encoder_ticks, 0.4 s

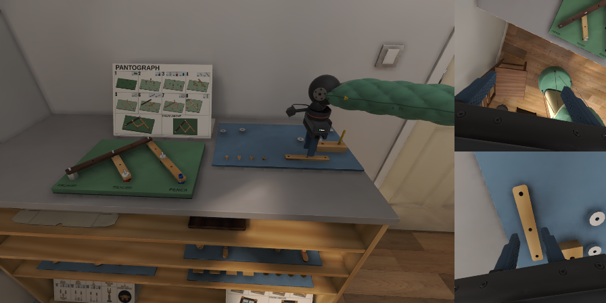R joints 103 62 -104 109 -85 86 -34, 730 -364 51, 0 0 -100, 99 -16 0, 37. L joints 169 67 -134 101 121 -116 30, 548 542 485, 0 0 -100, 0 -100 0, 110. Torso joints 538. Base. Head -6 34. Camera 147 -9 465, 82 -9 -57, -11 -99 0
3221,2748,870,3288,1082,3027,1661,37,3969,2815,526,3195,3427,730,2386,110,538,0,0,2048,1975,2436

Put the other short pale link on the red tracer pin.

3205,2748,867,3288,1069,3013,1662,37,3969,2815,526,3195,3427,730,2386,110,538,0,0,2048,1975,2436
